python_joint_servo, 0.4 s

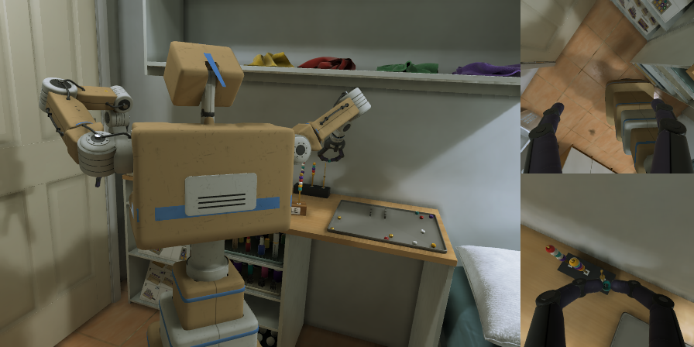R joints -2 122 -20 81 -33 21 -148, 416 -703 176, 53 -20 -83, -35 -94 0, 9, tips 0 -14 130, 0 12 131. L joints 122 26 -106 98 -84 25 -110, 409 216 137, 0 0 -100, 0 -100 0, 126, tips 0 75 146, 0 -74 147. Torso joints 388. Base. Camera -936 276 521, 88 -41 -25, -41 -91 5
right.servo_j([-0.041, 2.122, -0.343, 1.416, -0.574, 0.363, -2.584])
right.gripper.move(0.009)
right.move_thumb(0.000, -0.014, 0.130)
right.move_index(0.000, 0.012, 0.131)
left.servo_j([2.125, 0.446, -1.842, 1.705, -1.464, 0.431, -1.920])
left.gripper.move(0.126)
left.move_thumb(0.000, 0.075, 0.146)
left.move_index(0.000, -0.074, 0.147)
torso.move(0.388)
base.move(0.000, 0.000, 0.000)

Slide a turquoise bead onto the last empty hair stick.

right.servo_j([-0.198, 2.128, -0.236, 1.340, -0.541, 0.379, -2.552])
right.gripper.move(0.000)
right.move_thumb(0.000, -0.011, 0.129)
right.move_index(0.000, 0.008, 0.129)
left.servo_j([2.126, 0.447, -1.841, 1.708, -1.464, 0.432, -1.918])
